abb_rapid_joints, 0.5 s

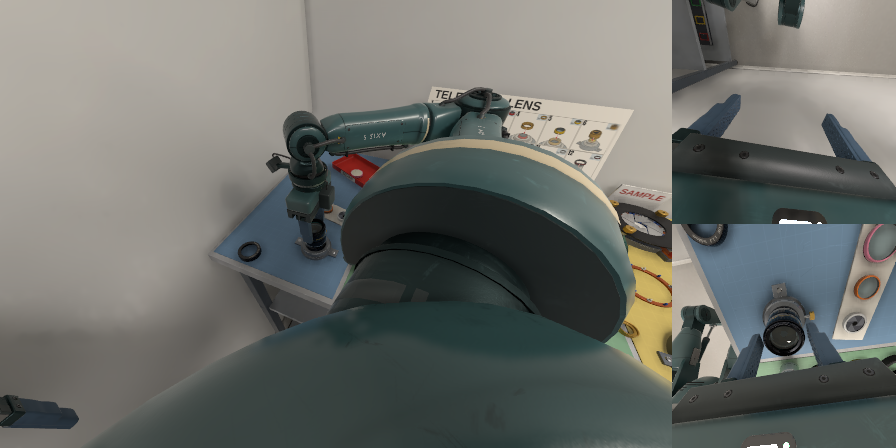R joints 31 87 -33 136 -93 91 35, 294 -328 930, -1 1 -100, 23 -97 -1, 59. L joints 78 45 -73 127 87 -102 80, 347 152 958, 1 1 -100, 0 100 1, 110. Torso joints 375. Base. Head -58 47. Camera 72 -67 1303, 36 -58 -73, -85 -53 0
T_ROB_R: MoveAbsJ [31.4,86.7,-33.1,136.1,-92.7,90.9,34.7], vmax, fine, tool0;
T_ROB_R: g_MoveTo 59.0;
T_ROB_L: MoveAbsJ [77.5,45.5,-73.0,127.3,87.5,-102.2,80.2], vmax, fine, tool0;
T_ROB_L: g_MoveTo 110.0;
Set_torso [375.5];
Set_base [0.0,0.0,0.0];
Set_head [-57.8,47.1];

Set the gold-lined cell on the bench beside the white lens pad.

T_ROB_R: MoveAbsJ [31.2,86.2,-32.7,136.1,-93.0,91.5,51.3], vmax, fine, tool0;
T_ROB_R: g_MoveTo 41.7;
